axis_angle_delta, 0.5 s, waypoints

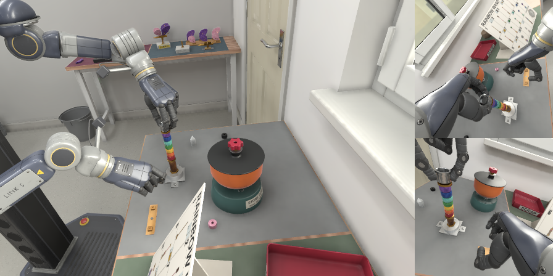R 504 -78 94, 1 37 -93, 100 -1 1, 29, tips 16 17 107, 16 78 108, 6 44 74, -10 40 66, -22 39 60. L 538 43 208, 0 1 -100, -79 61 1, 18, tips 16 -31 124, 23 -64 125, 6 -65 125, -10 -40 60, -21 -40 54. Base. Camera 769 -540 585, -15 80 -58, 99 12 -8

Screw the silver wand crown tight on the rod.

right position: 0.0 0.0 0.0; thumb: 0.0 0.0 0.0; index: 0.1 0.1 0.1; middle: 0.0 0.0 0.0; ring: 0.0 0.0 0.0; little: 0.0 0.0 0.0
left position: 0.1 0.1 0.0; rotation: -0.01 0.00 -1.00 52.7; gripper: 0.4; thumb: -0.1 -1.6 -0.6; index: -0.1 0.8 -0.2; middle: 0.0 0.7 -0.3; ring: 0.0 0.0 -0.3; little: 0.0 -0.1 -0.3
base: 0.0 0.0 0.0
